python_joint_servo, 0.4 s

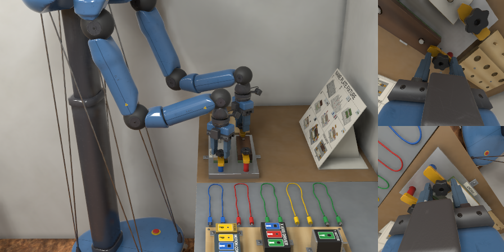R joints -14 11 98 0 -109 123, 484 -117 82, 0 0 -100, -94 34 0, 45. L joints -14 18 90 0 -108 -124, 529 104 94, 1 -1 -100, -67 74 -1, 45. Torso joints 773. Base. Camera 830 -1653 964, -26 86 -44, 96 28 -3
right.servo_j([-0.239, 0.190, 1.712, -0.001, -1.907, 2.154])
right.gripper.move(0.045)
left.servo_j([-0.243, 0.315, 1.575, 0.004, -1.882, -2.160])
left.gripper.move(0.045)
torso.move(0.773)
base.move(0.000, 0.000, 0.000)

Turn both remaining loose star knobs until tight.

right.servo_j([-0.241, 0.187, 1.717, -0.005, -1.906, 1.256])
left.servo_j([-0.244, 0.318, 1.572, 0.001, -1.886, -1.258])
